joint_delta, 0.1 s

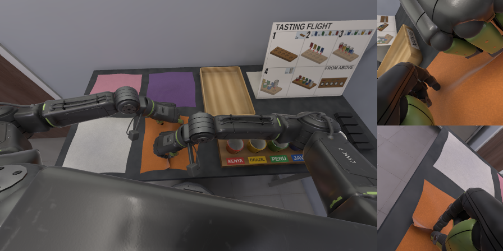R joints 62 14 -91 119 59 -57 5, 237 116 25, 0 2 -100, -15 99 2, 0, tips 15 41 122, 16 54 124, 7 45 63, -10 43 56, -22 42 51. L joints 49 61 -72 124 65 -45 -25, 382 138 15, 26 2 -96, -15 99 -2, 47, tips 14 -4 125, 15 -88 125, 6 -44 74, -10 -40 66, -22 -39 59. Torso joints 437. Base. Head 10 60. Camera 87 13 539, 49 9 -87, 17 -98 0

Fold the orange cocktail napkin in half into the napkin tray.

Rt505533482i507468480m500500500r500500500l501499500 L497501499496503507494480t501483499i501519499m500500498r500500497l501500498 B500500500 E500500
